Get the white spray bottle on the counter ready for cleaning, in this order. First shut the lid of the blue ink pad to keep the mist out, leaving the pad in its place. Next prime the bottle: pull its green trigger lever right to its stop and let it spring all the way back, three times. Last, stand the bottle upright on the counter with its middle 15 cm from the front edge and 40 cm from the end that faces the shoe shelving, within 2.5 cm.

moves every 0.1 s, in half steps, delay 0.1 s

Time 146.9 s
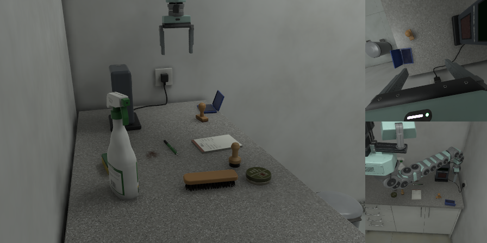C520 R493550603500600500403500476110e536467571

hold
R500502500
R500514500e501514501
R500530500e501530501
R500544500e500542500
R499550499e499548499
R499548499e499548499
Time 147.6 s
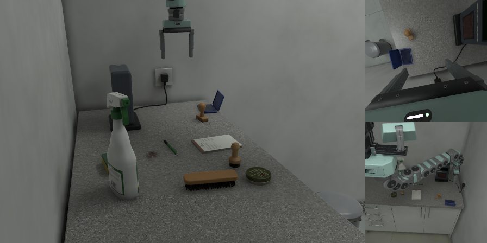C520 R493556604500600500403500476110e536472571

R500546500e500548500
R500546500e501546501
R500546500e500544500
R500544500e501544499
R500546500e500546500
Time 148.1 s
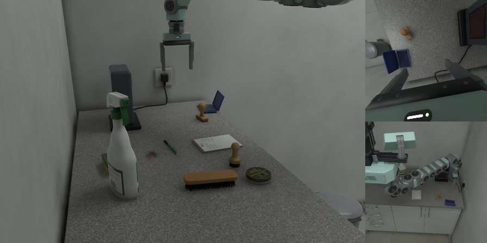C520 R493569603500600500403500476110e536485571

R500544503e500546500
R500544500e501544499
R499538499e499540499
R500526500e500530500
hold
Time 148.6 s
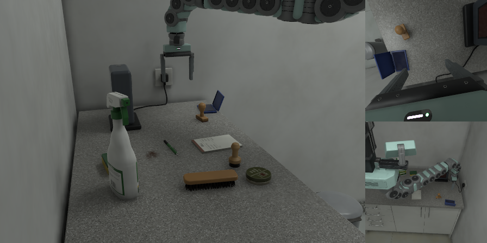C520 R493580603500600500403500476110e536496571

hold
hold
hold
hold
R501500501500500500460
R507496507499500501460
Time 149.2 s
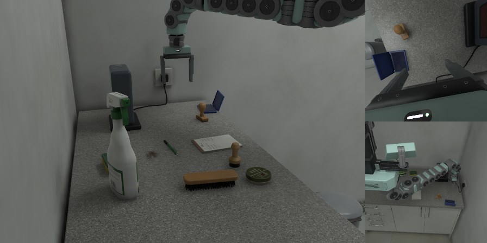C520 R493581603500600500403500476110e536498571

R517492511497500503460
R523486514496502504460
R524488509496502504460
R526490511496502504460
R529486513496500504460
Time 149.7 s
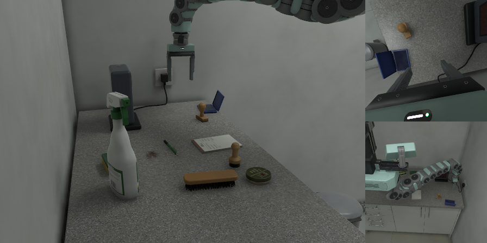C520 R497579606497600498403497476081e539486574

R534488516493502504464e524478518
R533488515493502504500e523484514
R533490512493502504500e521498507
R537488516494500506500e526502505
R546494513492502506500e533510506
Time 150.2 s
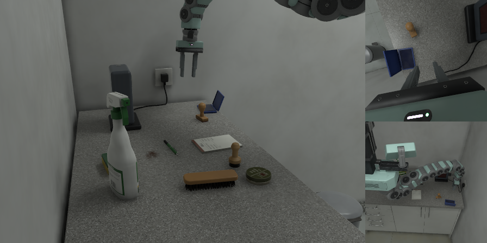C520 R505576610492599492403491478037e545480578

R558496517490502507500e543516507
R566498518489502509500e550520509
R575502517489504512500e555534509
R591512512485504513500e564556508
R602526509483504515500e572574508
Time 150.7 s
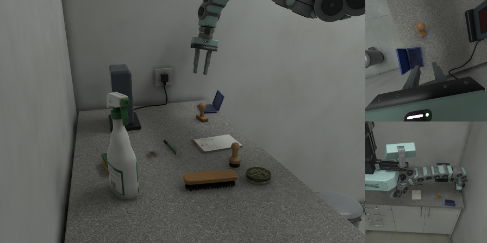C520 R520575614483597483404480481036e557484581

R605534506485504516500e582558518
R593538498486502514500
R573534495488502510500
R548526496490502507500
R523514497
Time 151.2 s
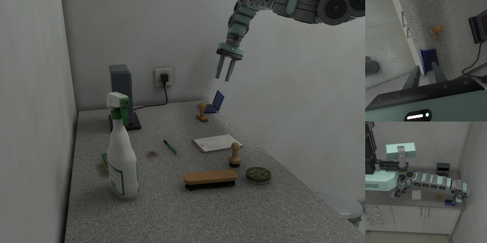C520 R544583615470591472407465488036e577496585

hold
hold
hold
R494516494500500497500
R486534486
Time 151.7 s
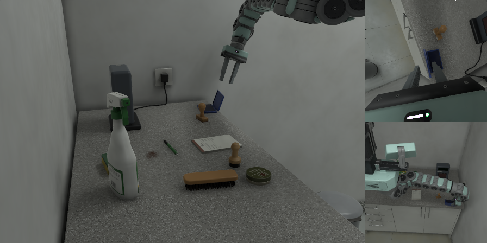C520 R547584614468590470407464489036e580497586

R481546482500500497500
R483546483
R484544485501500499500
R486540486
R490532490
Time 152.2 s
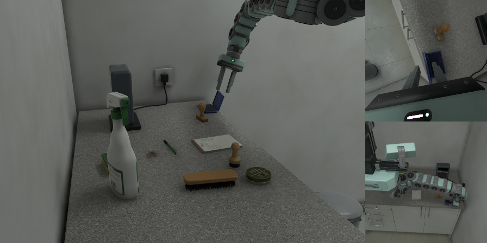C520 R543595610470591470407466489036e576501586

R493524493
R494514497
hold
hold
hold
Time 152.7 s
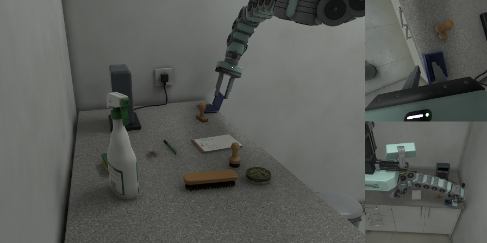C520 R541601608470591470407466489036e575504585

R500500500500500500464
hold
hold
hold
hold
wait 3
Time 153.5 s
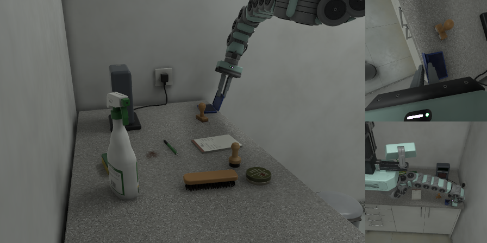C520 R541600608470591470407466489009e575504585

hold
hold
hold
R496498499501500490500
R490496499502500480500
R484494499504498470500
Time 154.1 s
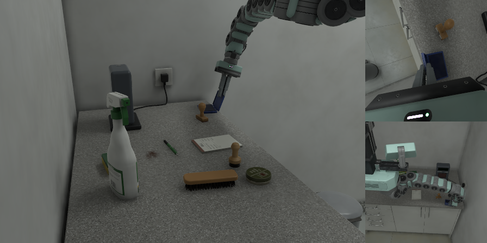C520 R541600608474592471405470489006e574504585

R484494502503498465500
R482498496503500462500
R482500496505500463500e433512494
R484500496505500469500e445504500
R487498499504500476500
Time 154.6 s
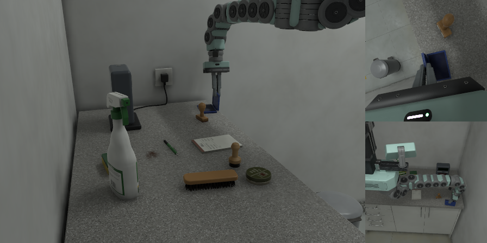C520 R536599608505597474401502487006e557507581

R497500500502500486500e480506503
hold
R499500501
hold
hold
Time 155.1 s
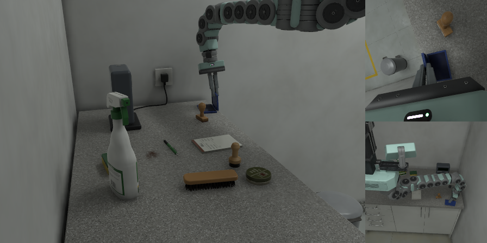C520 R535599608513596476401510487006e551508582

hold
R500500500500500500528
hold
hold
hold
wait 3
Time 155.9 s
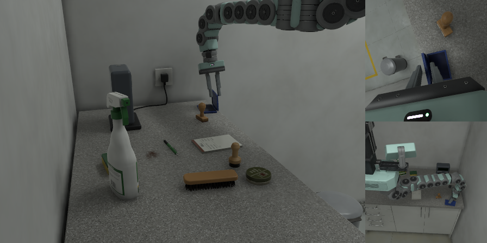C520 R535599608513596476401510487030e551508582

hold
R493500499499500501500e500490508
R479498496499500504500e495486509
R462498497499500513500e497486506
R450506494498500523500
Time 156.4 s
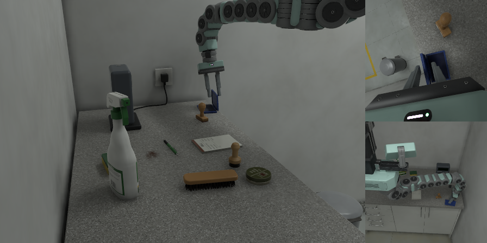C520 R533599608512596475401509487034e551507583

R446516496498500528500
R448528494496500530500
R456534494495500528500
R473536499498500523500
R484532499499502516500
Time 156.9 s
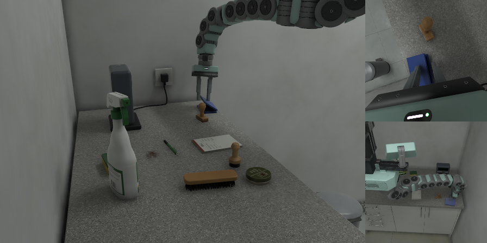C520 R521603606493596473401489487034e554508585

R490524499499502510500
R496514499
R500506500
R499502499501500501500
hold
